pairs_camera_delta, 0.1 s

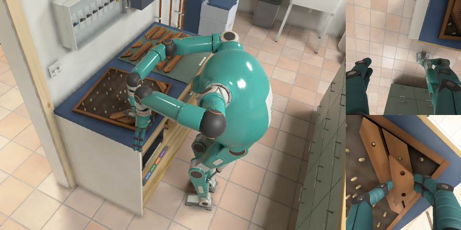R -206 -15 1594, -7 65 75, 24 74 -62, 38, tips 0 -29 145, 12 27 146, -12 27 147. L -124 88 1281, -6 69 72, 29 -68 68, 126, tips 0 75 145, 12 -74 147, -12 -74 147. Base. Camera 1209, 6 -70 -71

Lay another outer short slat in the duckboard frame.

R: position x=+0 y=+0 z=+0 grip=-15 thumb thumb_x=+0 thumb_y=+20 thumb_z=-6 index index_x=+0 index_y=-15 index_z=-4 middle middle_x=+0 middle_y=-15 middle_z=-4 | L: position x=+0 y=+0 z=+0 rotation rx=-0.1 ry=+0.0 rz=+0.0 | base forward=-3 left=-28 turn_left=+5.3
